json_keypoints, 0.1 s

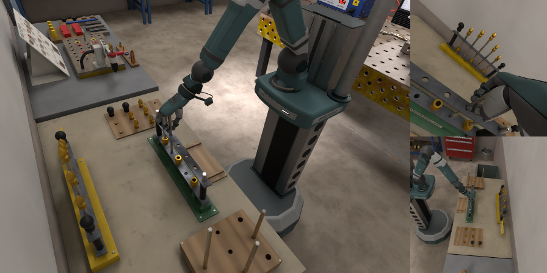R 562 -68 188, 5 -2 -100, 99 -15 5, 3, tips 15 37 124, 24 56 125, 6 54 126. Base. Camera 881 586 837, -43 -59 -69, -83 55 5
{"arm": {"points": [556.2, -65.8, 308.2, 551.3, -66.0, 187.8, 573.5, -69.4, 189.0], "thumb": [15.1, 37.4, 123.9], "index": [24.3, 55.9, 125.5], "middle": [6.2, 54.1, 125.5]}, "base": [0.0, 0.0, 0.000]}

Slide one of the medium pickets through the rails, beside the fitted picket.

{"arm": {"points": [555.7, -65.9, 297.1, 552.7, -66.0, 176.7, 572.4, -69.2, 177.9], "thumb": [15.5, 44.6, 121.6], "index": [23.1, 51.3, 123.9], "middle": [6.1, 51.0, 124.1]}}
